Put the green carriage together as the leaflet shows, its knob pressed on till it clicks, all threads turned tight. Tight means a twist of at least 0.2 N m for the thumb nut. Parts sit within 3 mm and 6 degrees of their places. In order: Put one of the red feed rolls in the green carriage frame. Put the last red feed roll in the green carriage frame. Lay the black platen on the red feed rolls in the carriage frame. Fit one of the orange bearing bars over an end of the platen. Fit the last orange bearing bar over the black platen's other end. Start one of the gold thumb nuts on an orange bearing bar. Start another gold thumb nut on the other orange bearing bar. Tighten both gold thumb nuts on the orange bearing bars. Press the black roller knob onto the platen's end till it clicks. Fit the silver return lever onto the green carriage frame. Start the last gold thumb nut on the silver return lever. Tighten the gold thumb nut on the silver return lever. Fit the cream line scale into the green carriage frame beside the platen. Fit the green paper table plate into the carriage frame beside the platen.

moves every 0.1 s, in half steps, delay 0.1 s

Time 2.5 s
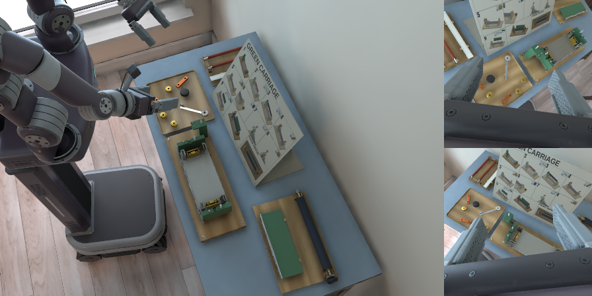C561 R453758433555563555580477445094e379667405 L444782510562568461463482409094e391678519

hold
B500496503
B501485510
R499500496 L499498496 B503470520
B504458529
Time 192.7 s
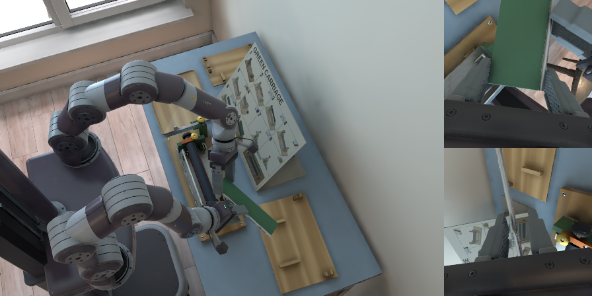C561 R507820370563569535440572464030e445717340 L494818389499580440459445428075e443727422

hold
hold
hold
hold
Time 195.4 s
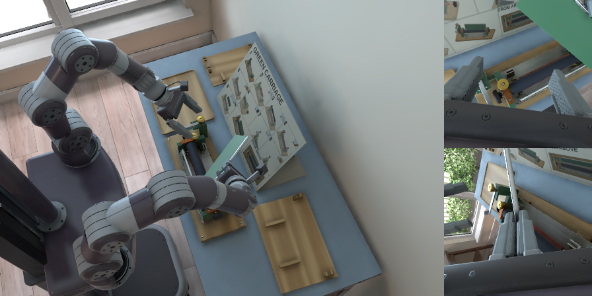C561 R497816410480563575571562467007e467728349 L471814446563575480476495403094e405713435

R487512543481418469500 L493504505
R490526538483424470500
R493538532486436474500
R493542521491456481500
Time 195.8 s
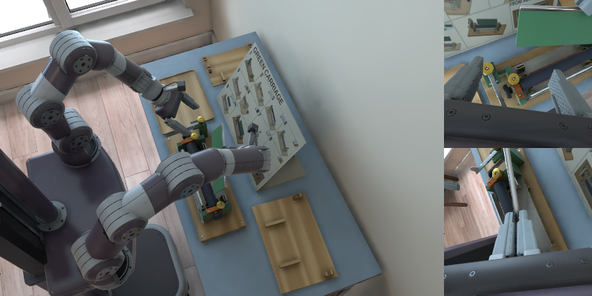C561 R494820420459580544591540513007e470736363 L469816449563576485478499403094e404714434

R496538511496476488500
R498522502499490494500
hold
hold
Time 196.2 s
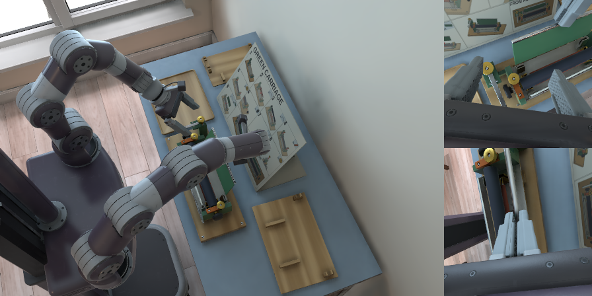C561 R494828424458586530589532532007e471743370 L469816449562577485478499403094e404714434

hold
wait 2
R497496496 L499498496502500500500
hold
hold
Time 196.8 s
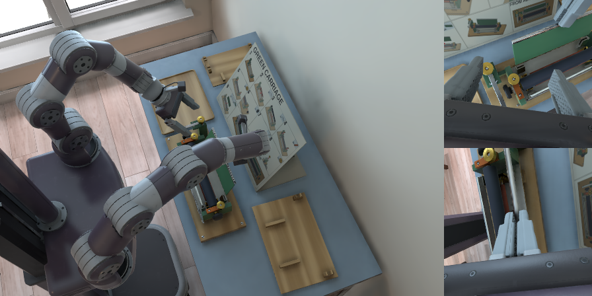C561 R494828424458586530589532531007e471743370 L469816448563577485478500403094e404714434

R499498496
hold
hold
R499502496496498499500
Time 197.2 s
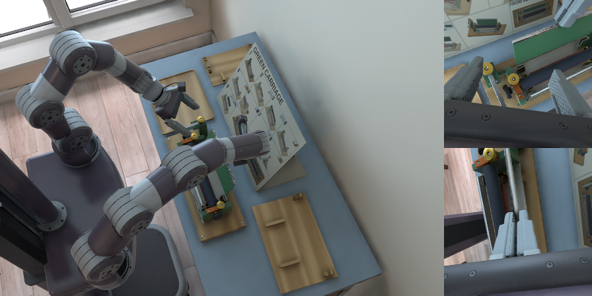C561 R494828423458586530589532531007e471743370 L469816448563577485478500403094e404714434

R499508494489494498500
R499512494489494496500
R495514495
R493512495
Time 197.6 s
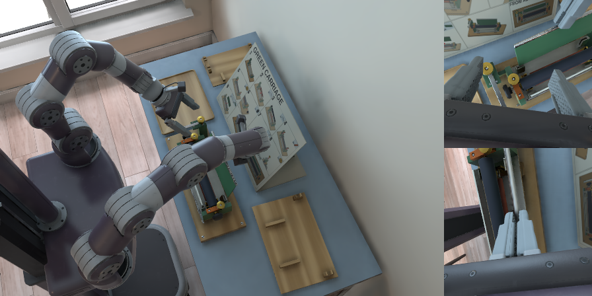C561 R494830423459588524589532532007e471744372 L469816448563577485478500403094e404714434

R493512495
R493506497
R494502503
R496500503504502501500
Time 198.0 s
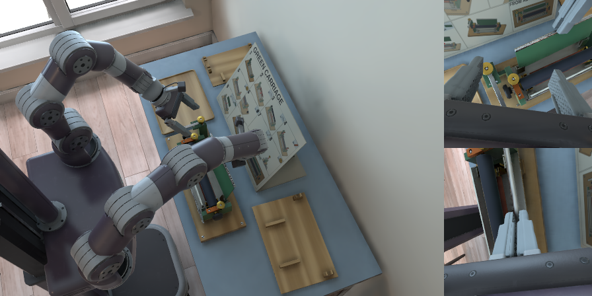C561 R493833422460588524589532532007e470745372 L469816448563577485478500403094e404714434

R497502496507504503500
R498504490507504503500
R496504490507502503500
R497504492506502501500
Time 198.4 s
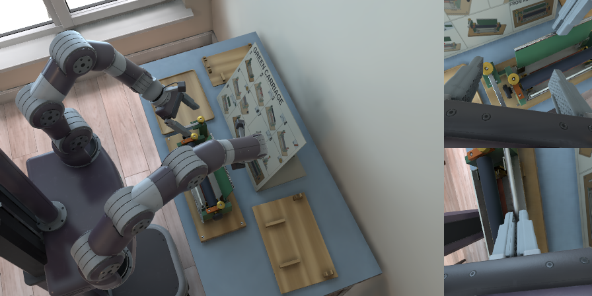C561 R492834422458586528589532532007e471745371 L469816448563577485478500403094e404714434

hold
hold
hold
R495504497
R493510495
